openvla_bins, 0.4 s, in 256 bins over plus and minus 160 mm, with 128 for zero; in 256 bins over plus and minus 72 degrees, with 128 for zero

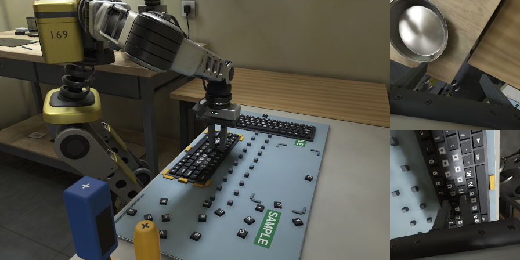R 62 42 897, 0 90 43, -91 -18 38, 21. L -174 -403 1362, 0 90 43, 98 8 -18, 110. Base. Camera 452, 0 -90 -43

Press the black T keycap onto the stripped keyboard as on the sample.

128 127 127 128 128 128 0 128 128 128 128 128 128 255 128 128 128
